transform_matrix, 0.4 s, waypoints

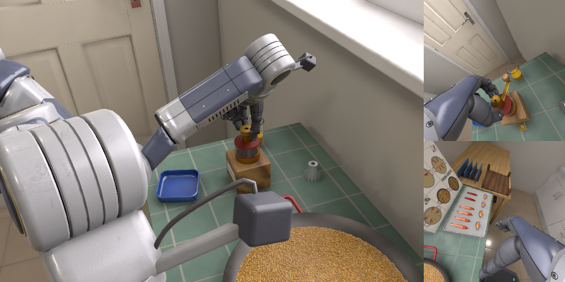R 459 -257 279, 25 18 -95, -2 -98 -19, 96, tips 15 -12 123, 21 106 124, 4 106 125, -13 107 122, -28 104 102. L 538 346 155, 0 0 -100, 40 -92 0, 35, tips 16 -22 124, 24 -72 125, 7 -72 125, -10 -41 63, -22 -39 57. Base. Camera 481 -351 633, -3 81 -58, 100 -3 -8
right matrix: 0.967 -0.018 0.255 0.459 -0.065 -0.981 0.181 -0.257 0.247 -0.191 -0.950 0.279; gripper: 0.096; thumb: 0.015 -0.012 0.123; index: 0.021 0.106 0.124; middle: 0.004 0.106 0.125; ring: -0.013 0.107 0.122; little: -0.028 0.104 0.102
left matrix: 0.917 0.398 0.001 0.538 0.398 -0.917 -0.002 0.346 0.000 0.002 -1.000 0.155; gripper: 0.035; thumb: 0.016 -0.022 0.124; index: 0.024 -0.072 0.125; middle: 0.007 -0.072 0.125; ring: -0.010 -0.041 0.063; little: -0.022 -0.039 0.057
base: 0.000 0.000 0.000

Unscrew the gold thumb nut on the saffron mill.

right matrix: 0.967 -0.017 0.256 0.458 -0.066 -0.981 0.182 -0.257 0.248 -0.192 -0.950 0.279
left matrix: 0.924 -0.381 -0.004 0.537 -0.382 -0.924 -0.006 0.345 -0.002 0.007 -1.000 0.153; thumb: 0.016 -0.021 0.124; index: 0.024 -0.073 0.125; middle: 0.007 -0.071 0.125; ring: -0.010 -0.041 0.066; little: -0.021 -0.039 0.060
